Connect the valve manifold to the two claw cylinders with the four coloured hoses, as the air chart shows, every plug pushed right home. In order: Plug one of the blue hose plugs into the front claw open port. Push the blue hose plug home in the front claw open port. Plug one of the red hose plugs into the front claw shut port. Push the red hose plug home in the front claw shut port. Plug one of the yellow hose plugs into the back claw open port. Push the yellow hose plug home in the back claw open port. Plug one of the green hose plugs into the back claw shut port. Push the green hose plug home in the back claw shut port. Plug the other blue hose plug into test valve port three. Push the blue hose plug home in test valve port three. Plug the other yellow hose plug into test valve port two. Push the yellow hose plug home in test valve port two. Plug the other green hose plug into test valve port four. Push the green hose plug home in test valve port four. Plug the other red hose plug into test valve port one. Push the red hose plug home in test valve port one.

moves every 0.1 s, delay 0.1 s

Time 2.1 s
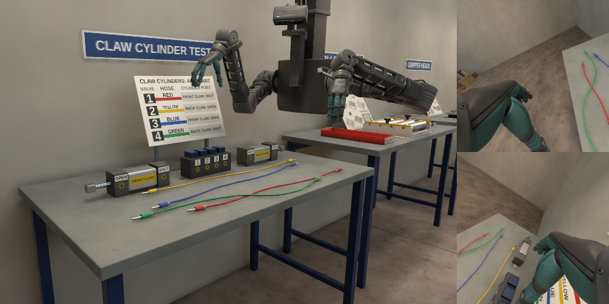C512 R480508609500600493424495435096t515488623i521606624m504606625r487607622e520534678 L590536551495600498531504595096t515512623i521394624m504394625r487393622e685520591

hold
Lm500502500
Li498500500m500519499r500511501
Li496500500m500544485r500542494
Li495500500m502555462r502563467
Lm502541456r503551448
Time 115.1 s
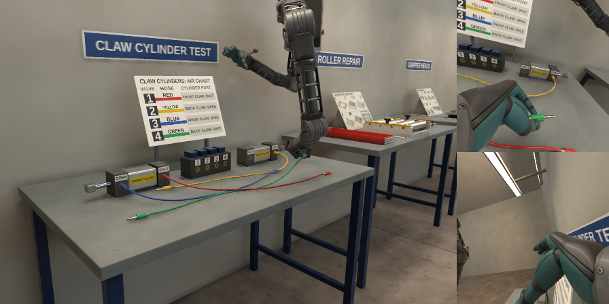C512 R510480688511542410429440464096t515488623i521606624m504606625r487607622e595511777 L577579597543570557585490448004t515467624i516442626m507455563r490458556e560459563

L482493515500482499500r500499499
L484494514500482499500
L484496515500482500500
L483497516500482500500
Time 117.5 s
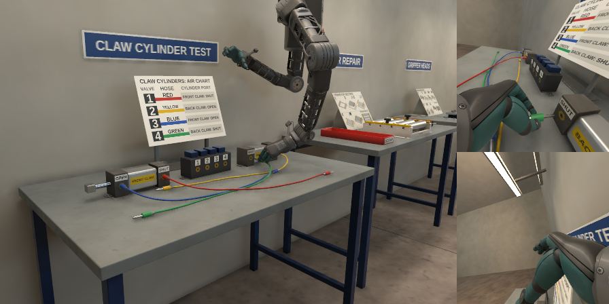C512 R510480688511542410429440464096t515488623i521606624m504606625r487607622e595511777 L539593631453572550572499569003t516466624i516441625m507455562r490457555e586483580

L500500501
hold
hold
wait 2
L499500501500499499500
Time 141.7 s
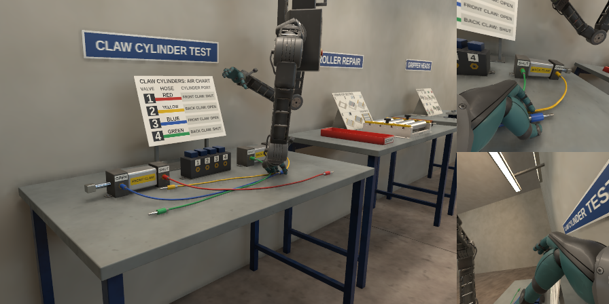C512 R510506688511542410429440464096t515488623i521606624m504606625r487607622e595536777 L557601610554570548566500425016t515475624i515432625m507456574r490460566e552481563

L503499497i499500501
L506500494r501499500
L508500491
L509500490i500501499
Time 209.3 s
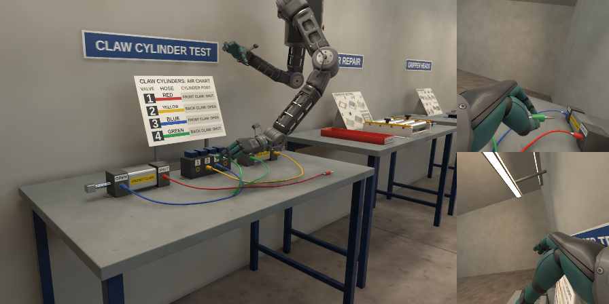C512 R510475688511542410429440464096t515488623i521606624m504606625r487607622e595505777 L497574559415553501524537590002t515465624i517442625m506455563r489457555e594489597

L523517541503515496500t507473488i504525488
L521517542504515494500t507474489i504524489e504491491
L519517542504515493500t505482494i503516494m500499499
L516518541506515492500t505481493i503517493m500499500
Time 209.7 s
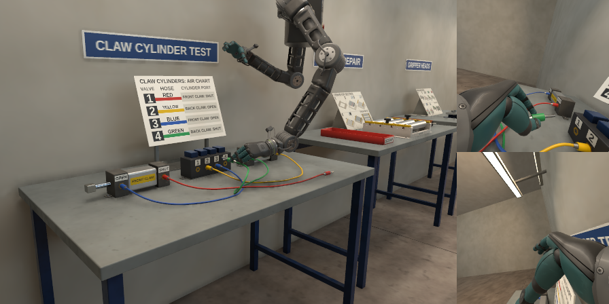C512 R510475688511542410429440464096t515488623i521606624m504606625r487607622e595505777 L507581578422558521545531584002t517466624i517442625m506455563r489457555e597485594

L511518540507515491500t503487496i501511496
L505516536507513489500t503484495i501514495
L501514532507512488500t503481493i502517493
L497512526507510488500t501477491i504522491
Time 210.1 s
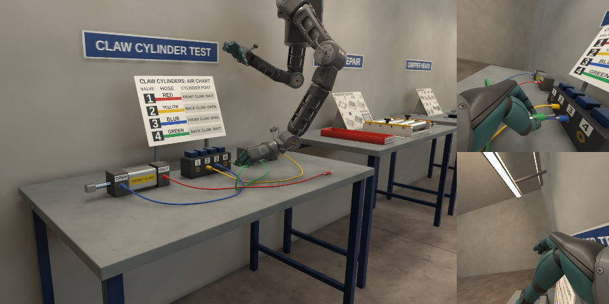C512 R510475688511542410429440464096t515488623i521606624m504606625r487607622e595505777 L512589595437565542565515575003t517466624i516441625m506455562r489457555e596483591

L493509518506508490500t500480493i503519492
L493506513505505492500t501477491i504522490
L494504508503503494500t502475490i505525489
L497503504t502482494i503518493
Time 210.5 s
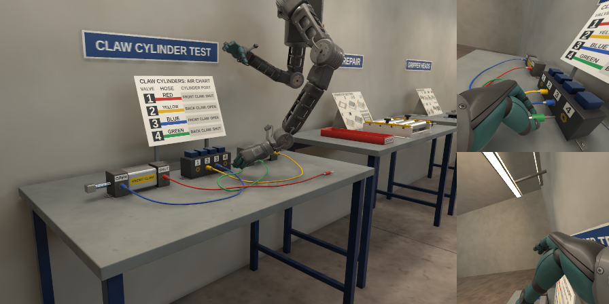C512 R510475688511542410429440464096t515488623i521606624m504606625r487607622e595505777 L510593603451569553573500568003t514465624i517441625m506455562r489457555e592482588

L499501501501501499500t503487496i500513495
hold
hold
hold
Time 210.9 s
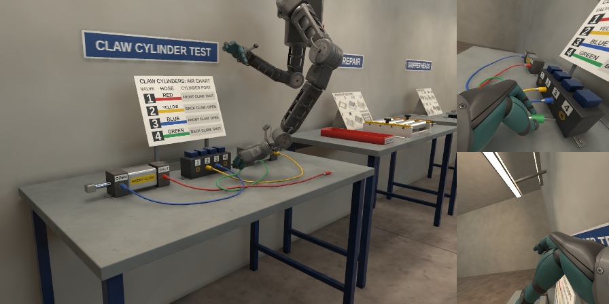C512 R510475688511542410429440464096t515488623i521606624m504606625r487607622e595505777 L510593604453569554574498567003t512466624i516441625m506454562r489457555e591482587

hold
hold
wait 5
L499500501499499500500
L498499503499493499500
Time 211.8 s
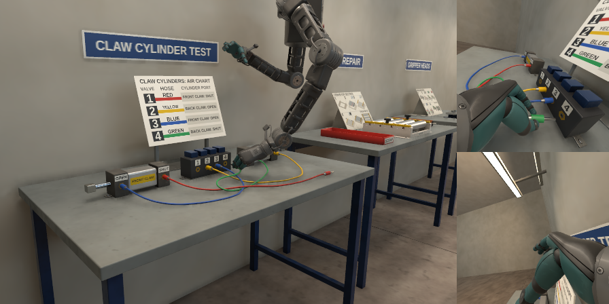C512 R510475688511542410429440464096t515488623i521606624m504606625r487607622e595505777 L510593604453569554574498567003t512466624i516441625m506454562r489457555e591482587

L498499506499487498500
L499499508498484498500
L499499507498485499500t504485495i503515495
L500499504498491499500t503486496i502513496
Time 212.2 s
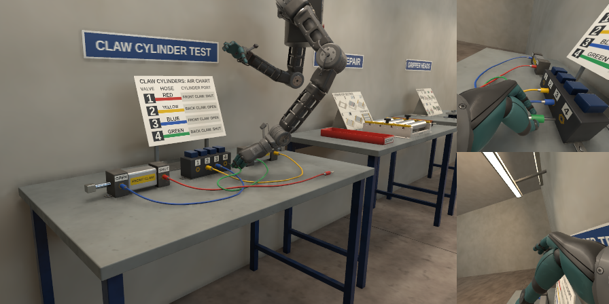C512 R510475688511542410429440464096t515488623i521606624m504606625r487607622e595505777 L509593606447571545563498578003t512466624i516441625m506454562r489457555e601486598

hold
Li502514495
hold
hold
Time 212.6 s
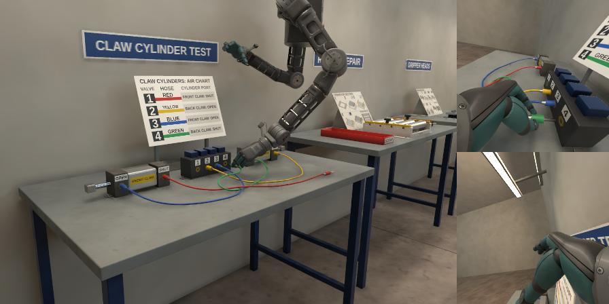C512 R510475688511542410429440464096t515488623i521606624m504606625r487607622e595505777 L508593606444573540556499583003t512465624i517441626m506454562r489457555e605488607

hold
hold
Lt505487496
hold
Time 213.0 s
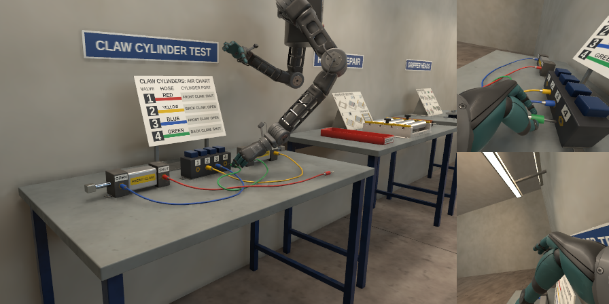C512 R510475688511542410429440464096t515488623i521606624m504606625r487607622e595505777 L508593606444573540556498583003t511465624i517441626m506454562r489457555e605488607

hold
hold
hold
hold
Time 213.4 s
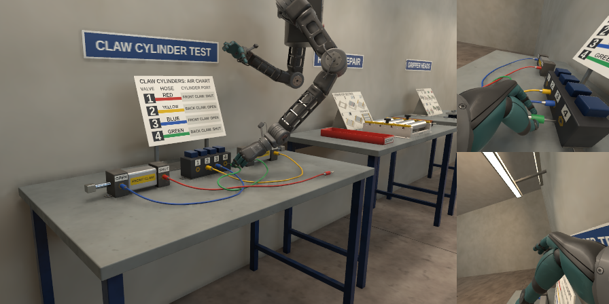C512 R510475688511542410429440464096t515488623i521606624m504606625r487607622e595505777 L508593606444573540556498583003t512465624i517441626m506454562r489457555e605488607

hold
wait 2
Lt506487496i501514495
hold
hold
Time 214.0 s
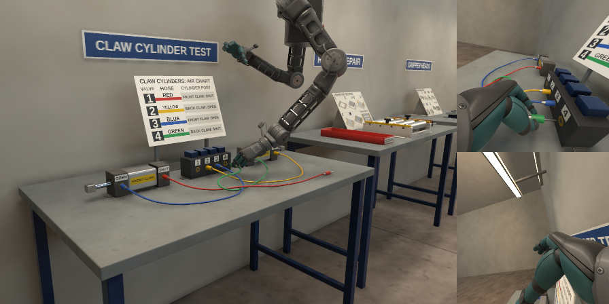C512 R510475688511542410429440464096t515488623i521606624m504606625r487607622e595505777 L508593606444573540556498583003t513466624i517441626m506454562r489457555e605488607

hold
hold
hold
L500500500500499500500
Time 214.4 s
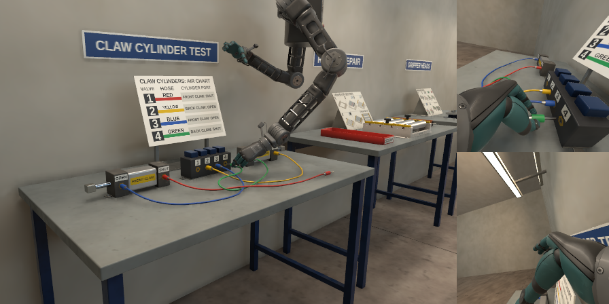C512 R510475688511542410429440464096t515488623i521606624m504606625r487607622e595505777 L508593606444573540556498583003t514466624i516441626m506454562r489457555e605488607

L500501501501497500500
L499501503501495500500e502504510
L499501503500494501500
L499500503500494501500t502486496
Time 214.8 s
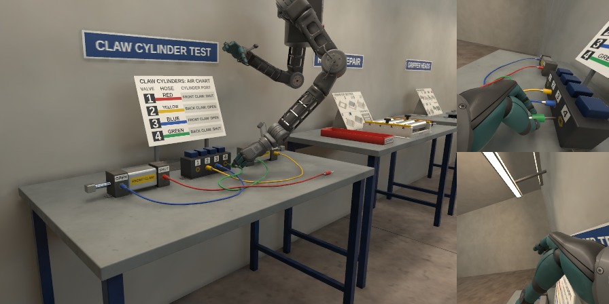C512 R510475688511542410429440464096t515488623i521606624m504606625r487607622e595505777 L508593607441572537551498586003t514466624i516441626m506454562r489457555e606490611

L498500503e501503507
L496500504e498502501
L495500503e497501499
L497501505e498501500
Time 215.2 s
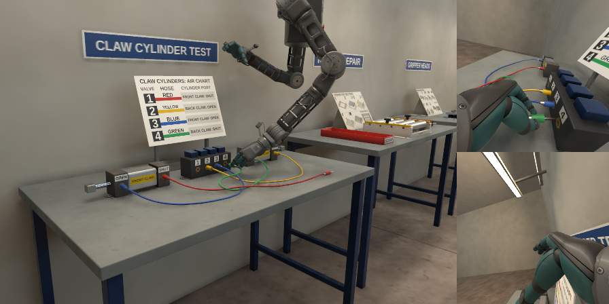C512 R510475688511542410429440464096t515488623i521606624m504606625r487607622e595505777 L507593608440572535549498587003t513466624i516441626m506454562r489457555e606491612

L497500505e498501499
L500500500t504484494i503517493e500500500
L500500499t504482493i503519492
hold
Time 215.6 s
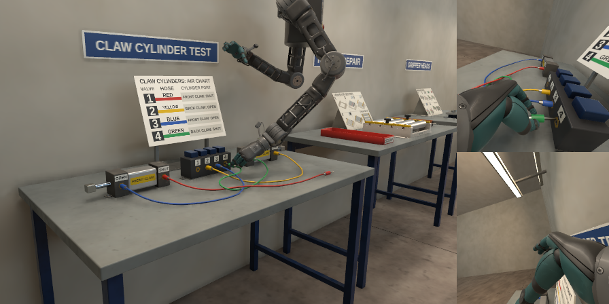C512 R510475688511542410429440464096t515488623i521606624m504606625r487607622e595505777 L507593609440572535549498587003t513465624i517441625m506454562r489457555e605491612

Lt504482494i502518493
hold
hold
L502500498t504485495i502515494
L504500496t504487496i502513495e500497492
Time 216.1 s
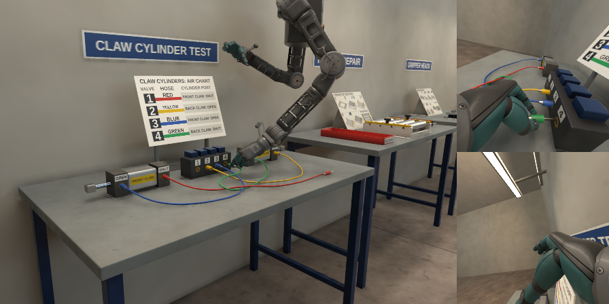C512 R510475688511542410429440464096t515488623i521606624m504606625r487607622e595505777 L507593609440572535549498587003t513466624i516441625m506454562r489457555e605491612

L505500495e500496491
L504500495e500496493
L503500498
hold
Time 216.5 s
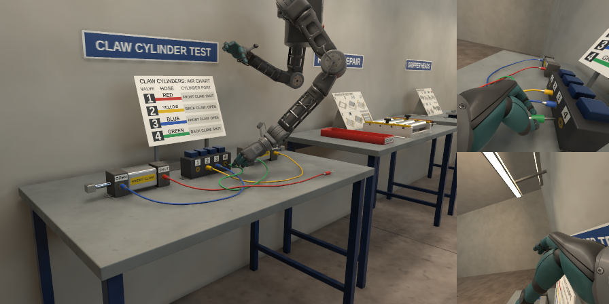C512 R510475688511542410429440464096t515488623i521606624m504606625r487607622e595505777 L509593607440572535549498587003t513466624i516441625m506454562r489457555e605489609

hold
hold
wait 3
L499500499499503499500
L499499498498507498500
